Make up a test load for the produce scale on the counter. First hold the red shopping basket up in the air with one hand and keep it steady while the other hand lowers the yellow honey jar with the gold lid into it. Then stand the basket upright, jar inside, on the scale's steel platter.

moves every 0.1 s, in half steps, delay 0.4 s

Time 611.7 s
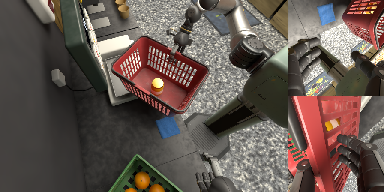C564 R532658386462578450549562561002t500491644i523511647m500511646r477511647e621630451 L548637248496577564496436577061t500540645i523461646m500462646r477461646e637577214

R446500561493536511500
R441506554493532511500
R448514543495526508500
R461520527496520508500
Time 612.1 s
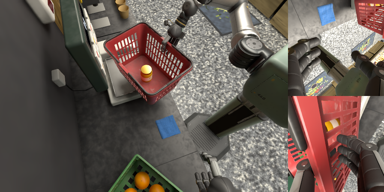C564 R522657403450579463564562546002t500491644i523511647m500511646r477511647e625625450 L547637248496577564496436577061t500540645i523461646m500462646r477461646e636578215

R477524513500512504500e484520504
R492524503499506503500
R501522497499500503500
R505516496500498504500
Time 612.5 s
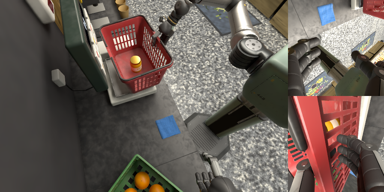C564 R509661416444579476573562529002t500491644i523511647m500511646r477511647e619623451 L547637248496577564496436577061t500540645i523461646m500462646r477461646e637578215

R504512494500498504500
R502508495
hold
R502502495499500503500r500489495
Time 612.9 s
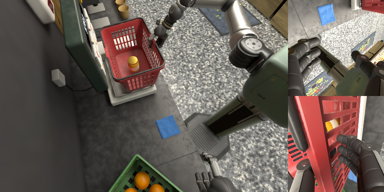C564 R505668418446582480578557525001t500491644i523510647m500510646r477510647e614623451 L547637248496577564496436577061t500540645i523461646m500462646r477461646e637577214

hold
R505500496
R505506496t500517491i500487495m500489495r500492497
R506504498t500506497i500496498m500496498r500497499
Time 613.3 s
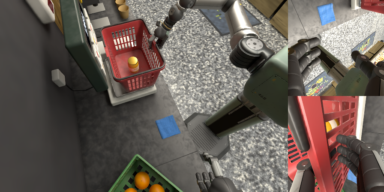C564 R505670418446582480578558526000t500491644i523510646m500509646r477509646e614623451 L548637248496577564496436577061t500540645i523461646m500462646r477461646e636577214

Rt500500499i500501500m500501500r500501500
R506500500t500500499
R506498500t500500499i500501500m500502500r500502500
R508498499t500501500i500502500r500502500
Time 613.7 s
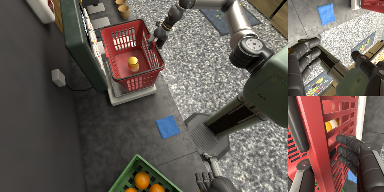C564 R505670418446582481578557525000t500491644i523509646m500509646r477509646e613623451 L547637248496577564496436577061t500540645i523461646m500462646r477461646e636577214

R508496499t500499500i500504500m500504500r500504500
R506492500t500494500i500508500m500507500r500507500
R506486500t500488500i500510501m500510501r500510501
R511466502t500486500i500511501m500512501r500512501
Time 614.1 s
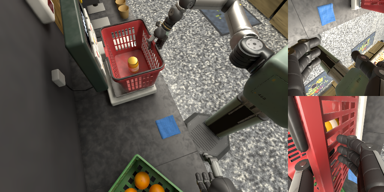C564 R505670418446581480577558525005t500488645i523510646m500510646r477510646e614624451 L548637248496577564496436577061t500540645i523461646m500462646r477461646e636577214

R514446503t500487500i500512500m500513501r500512500e504474499
R517426505t500488500i500512500m500513500r500512500e507450495
R517410505t500488500i500512500m500513500r500512500e506442493
R516404503t500488500i500512500m500513500r500512500e507432489
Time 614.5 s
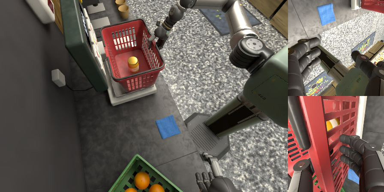C564 R506669418445581480577558525015t500483645i523517646m500516646r477516646e615624451 L548637248496577564496436577061t500540645i523461646m500462646r477461646e636577214

R511406500t500487500i500512500m500513500r500513500e502436489
R506416500t500487500i500512500m500512500r500513500
R504434500m500508500r500509500e498456488
R504456500m500504500e504460488
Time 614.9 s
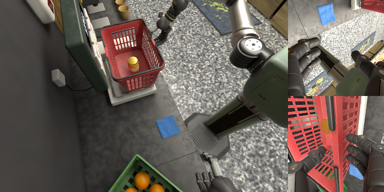C564 R508654419445581480577558525044t500469645i523530647m500531647r477530647e617614450 L548637248496577564496436577061t500540645i523461646m500462646r477461646e636577214

R504472500m500501500e505470490
R504486500e502484495
R504494500
hold
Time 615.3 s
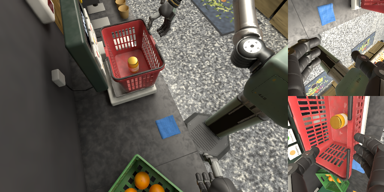C564 R510636419445581480577558526071t500456645i523544647m500545647r477544647e617602448 L548637248496577564496436577061t500540645i523461646m500462646r477461646e636577214

hold
hold
hold
hold
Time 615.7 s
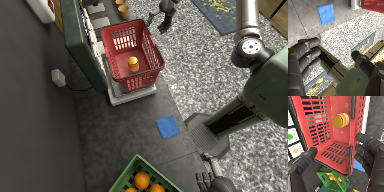C564 R510633419445581480577558526074t500453645i523545647m500546647r477545647e618598446 L548637248496577564496436577061t500540645i523461646m500462646r477461646e636577214

hold
hold
hold
hold
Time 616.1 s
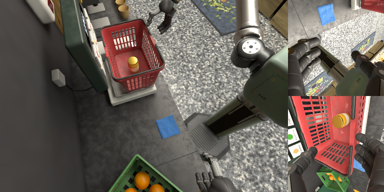C564 R510633419445581480577558526074t500453645i523545647m500546647r477545647e618598446 L547637248496577564496436577061t500540645i523461646m500462646r477461646e636577214

hold
hold
hold
hold
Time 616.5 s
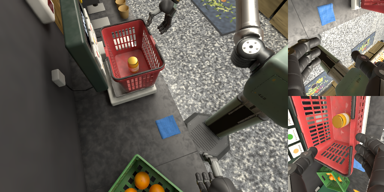C564 R510633419445581480577558526074t500453645i523545647m500546647r477545647e618598446 L548637248496577564496436577061t500540645i523461646m500462646r477461646e636577214

done
